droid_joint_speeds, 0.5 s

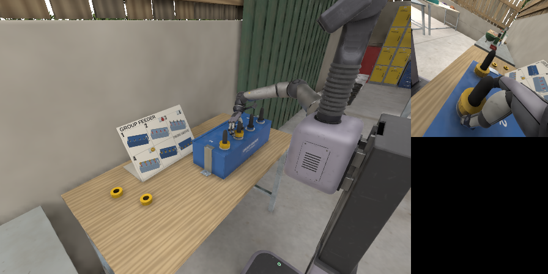R joints 107 53 52 73 151 77 108, 472 -228 181, -36 6 -93, 19 98 -1, 58, tips 13 3 104, 20 74 105, 5 74 105, -8 34 53. Torso joints 806. Base. Camera -24 619 713, 57 -65 -50, -76 -65 0

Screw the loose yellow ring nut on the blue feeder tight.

[-0.14, -0.63, 0.06, -0.35, -0.60, 0.87, -1.42, 0.28, 0.000, 0.000, 0.000, 0.000, 0.000, 0.000, 0.000, 0.000, 0.000, 0.000, 0.000, 0.002, 0.001, 0.000, 0.000, 0.000]
